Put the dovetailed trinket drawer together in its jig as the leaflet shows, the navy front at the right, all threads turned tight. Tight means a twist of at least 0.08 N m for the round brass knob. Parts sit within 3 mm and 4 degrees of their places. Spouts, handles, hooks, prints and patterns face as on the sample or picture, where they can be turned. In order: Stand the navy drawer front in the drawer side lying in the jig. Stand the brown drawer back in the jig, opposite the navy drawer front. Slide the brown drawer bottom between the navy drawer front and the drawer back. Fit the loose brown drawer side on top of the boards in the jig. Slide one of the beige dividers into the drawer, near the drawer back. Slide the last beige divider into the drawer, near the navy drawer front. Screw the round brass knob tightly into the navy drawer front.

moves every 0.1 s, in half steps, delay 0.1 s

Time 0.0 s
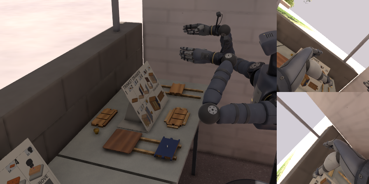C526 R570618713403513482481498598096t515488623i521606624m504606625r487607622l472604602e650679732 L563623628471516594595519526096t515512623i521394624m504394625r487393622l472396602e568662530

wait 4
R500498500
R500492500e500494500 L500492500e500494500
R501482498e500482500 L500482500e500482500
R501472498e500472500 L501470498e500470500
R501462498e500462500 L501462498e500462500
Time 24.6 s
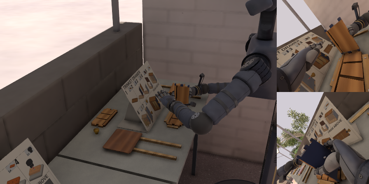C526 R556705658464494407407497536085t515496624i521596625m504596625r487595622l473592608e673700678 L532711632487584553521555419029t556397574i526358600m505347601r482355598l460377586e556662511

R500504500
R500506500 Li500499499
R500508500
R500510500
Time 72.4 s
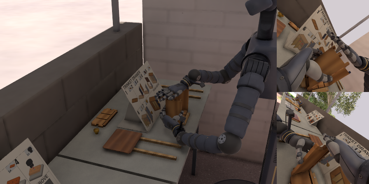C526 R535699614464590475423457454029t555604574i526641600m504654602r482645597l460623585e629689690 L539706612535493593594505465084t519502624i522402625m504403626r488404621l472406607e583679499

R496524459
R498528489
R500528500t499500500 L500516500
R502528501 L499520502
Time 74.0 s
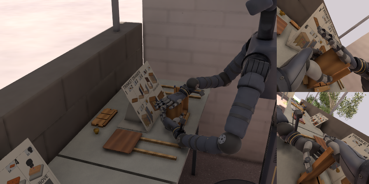C526 R534708607465589472426455450028t553604574i526641600m504654602r482645597l461621587e627692684 L539709612535493593594504465084t518503624i521403625m503403626r488403621l472406607e583680500

R503498502t501500500 L497498500
R500478503t501500500l500501498
R500462503t499500500l500501498
R502460501t501500500l501500500
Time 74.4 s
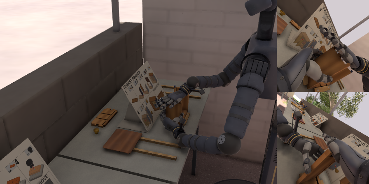C526 R534704607465590473425456450029t556604575i526641600m504654602r482644597l460623585e627692684 L539709612535493593594504465084t518503624i521403625m503403626r487403621l472406607e583680500

R502470501l500499501 L500498500
R500484500
Rt498501500
Rt501500500
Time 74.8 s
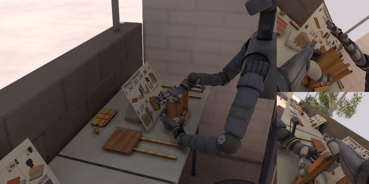C526 R535699607464589472426455451029t556604575i526641600m504654602r482644597l460622585e626691685 L539709612535493593594504465084t517503624i521403625m503403626r487403621l472406607e583680500

R500500500t501500500
Rt500500499
Rt499500500
Rt497501500
Rt494502500
Rt498501500
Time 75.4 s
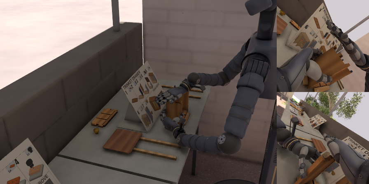C526 R534699607464589472426454451028t554604574i526641600m504654602r482644597l460622585e626691685 L539709612535493593594504465084t517503624i521403625m503403626r487403621l472406607e583680500

Rt502499500
Rt503499500
Lt498480501i500509501m501507500r500503500
Lt499493501i500503501m500502500r500501500
Lt500501500i500499500m500499500r500499500l500499500
Lt500502500i500498500m500498500r500498500l500498499
Lt500502500i500497500m500496500r500496500l500497499
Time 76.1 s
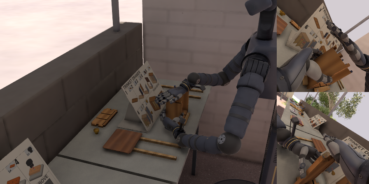C526 R534699607464589472426454451028t555604574i526641600m504654602r482644597l460622585e626691685 L539709612535493593594504465089t517506624i520402625m503402626r487402621l472406607e583680500

Lt500503500i500496500m500495500r500495500l500495498
Lt499507499i500494499m500494500r500493500l500492496
Lm501495500r500493500l500492496
Lm501497499
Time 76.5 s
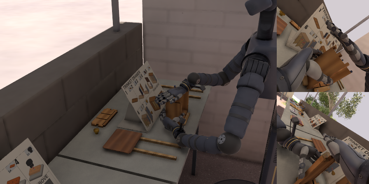C526 R534699607464589472426454451028t555604574i526641600m504654602r482644597l460622585e626691685 L539709612535493593594504465096t516511623i521396625m503396626r487396621l472400605e583680500

Lt499501500m501498499r500498500
hold
hold
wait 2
L493498482
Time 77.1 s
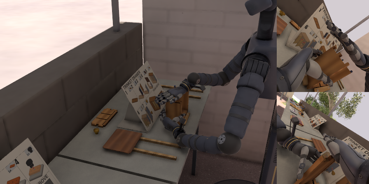C526 R534699607464589472426454451028t555604574i526641600m504654602r482644597l460622585e626691685 L539709612535493593594504465096t515513623i521395624m504394625r487393621l472396602e583680500

L488496466
L486494462
L486494465
L491496476
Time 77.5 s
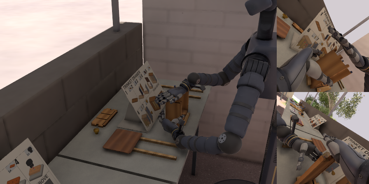C526 R534699607464589472426454451028t555604574i526641600m504654602r482644597l460622585e626691685 L537708606535493593594504465096t515513623i521395624m504394625r487393621l472396602e583677497

L495498486
hold
hold
hold
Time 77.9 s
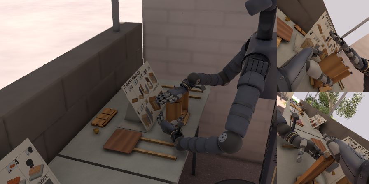C526 R534699607464589472426454451028t555604574i526641600m504654602r482644597l460622585e626691685 L535708602535493593594504465096t515513623i521395624m504394625r487393621l472396602e582675495

Li501500500
Lr500509502l500502501
Li502500500m501500500r500533498l501520507
Li502499500m502500500r502560474l505552498
Lm502500500r503556449l507562472
Li501500500r505531452l505542454
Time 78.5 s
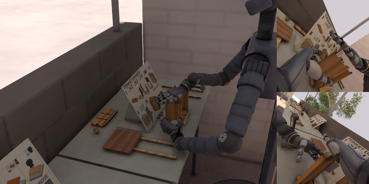C526 R534699607464589472426454451028t555604574i526641600m504654602r482644597l460622585e626691685 L535708602535493593594504465096t515513623i522394624m505394625r485429618l473419609e582675495

Lr502506472l503515461
Lr500500490l501500484
Lr500500495l501500494
Ll501499496
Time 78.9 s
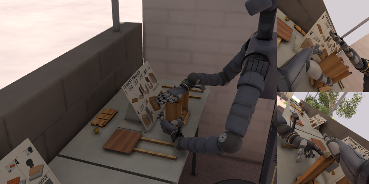C526 R534699607464589472426454451028t555604574i526641600m504654602r482644597l460622585e626691685 L535707602535493593594504465096t515513623i523396625m506394625r490459569l478462563e582675495

Ll500500498
Ll500500499
hold
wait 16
L482484487486494505500t500491501i500504500m500504500
